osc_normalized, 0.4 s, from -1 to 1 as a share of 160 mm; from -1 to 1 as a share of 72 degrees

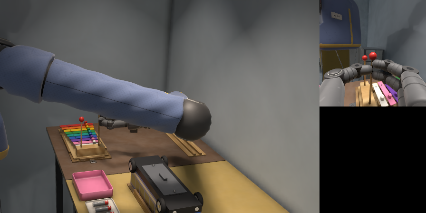R 588 -100 159, -68 74 0, 74 68 1, 0, tips 0 -12 158, 15 8 160, -15 8 160. Base. Camera -455 -1258 719, 74 60 -31, 65 -76 6

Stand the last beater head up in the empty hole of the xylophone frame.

[0.007, -0.006, -0.028, 0.000, 0.000, 0.000, 1.00, 0.000, 0.000, 0.000, 0.000, 0.000, 0.000, 0.000, 0.000, 0.000, 0.000, 0.000, 0.000]
